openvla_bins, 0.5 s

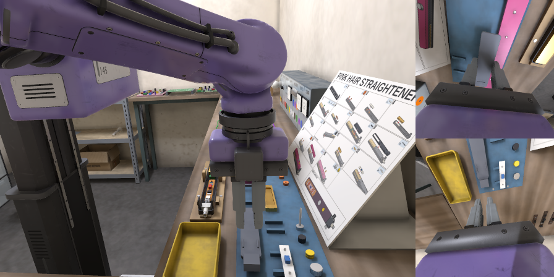R 58 109 377, 7 95 32, 99 -3 -13, 13. L 146 26 827, 12 94 31, -99 9 14, 33. Base. Camera 348, -7 -95 -32

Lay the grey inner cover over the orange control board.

128 128 128 128 128 128 37 74 136 61 127 132 115 0 128 128 128
